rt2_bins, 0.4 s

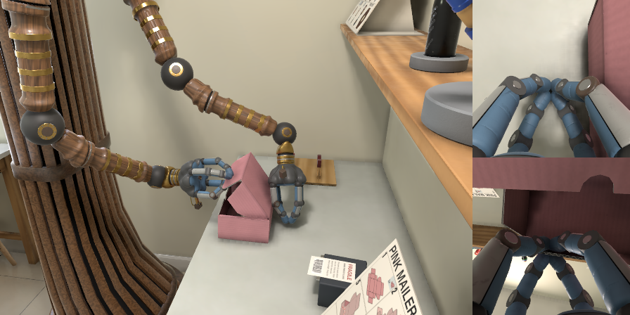R 501 -67 942, 97 -20 16, 3 70 72, 6, tips 0 -14 175, 10 -3 173, -6 12 173, -15 1 174. L 690 -33 793, 11 -47 -87, -74 -63 24, 6, tips 0 12 179, 14 0 179, 0 -13 179, -13 -1 179. Base. Camera 735 -1123 1490, -18 90 -40, 98 19 -2

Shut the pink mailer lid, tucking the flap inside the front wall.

0 134 129 121 128 97 128 255 128 123 131 133 128 132 126 134 132 123 127 132 128 128 128 128 128 128 246 128 129 128 128 128 128 128 128 128 128 128 128 128 128 128
